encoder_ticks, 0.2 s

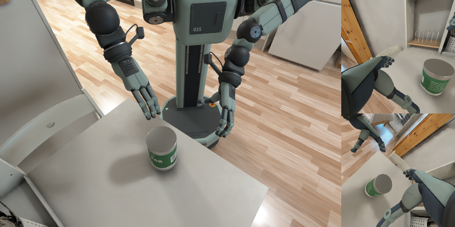R joints 142 -5 -46 84 -68 -19 -8, 562 -272 1021, 0 0 -100, 86 51 0, 81, tips 13 -31 89, 18 110 90, 3 111 91, -11 111 88. L joints 121 8 58 96 32 22 24, 581 -93 938, 17 -66 -73, -98 -21 -4, 81, tips 13 27 93, 18 -105 94, 3 -106 94, -11 -107 92. Torso joints 629. Camera 912 -220 1372, -64 4 -77, 10 99 -3
3662,1989,1525,3002,1276,1835,1954,81,13,-31,89,18,110,90,3,111,91,-11,111,88,3422,2143,2707,3145,2407,2294,2326,81,13,27,93,18,-105,94,3,-106,94,-11,-107,92,629

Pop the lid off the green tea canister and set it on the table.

3596,2010,1571,2923,1276,1842,1936,81,12,-31,89,18,111,89,3,111,90,-11,111,88,3322,2111,2692,3112,2306,2412,2342,81,13,27,93,18,-105,94,3,-106,94,-11,-107,92,629
